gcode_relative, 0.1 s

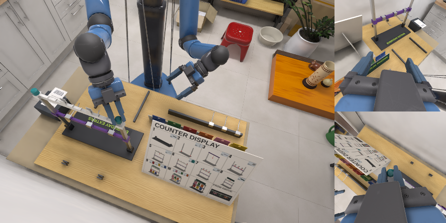R 748 84 1222, 47 34 -81, 58 -81 0, 20. L 508 238 1112, 46 -69 -56, -83 -55 0, 94. Base. Camera 985 257 1763, -48 -4 -88, -18 98 5

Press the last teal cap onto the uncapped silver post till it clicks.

T1 G91 G1 X0.1 Y-0.4 Z-1.9 A0.0 B0.0 C0.0 S0.1
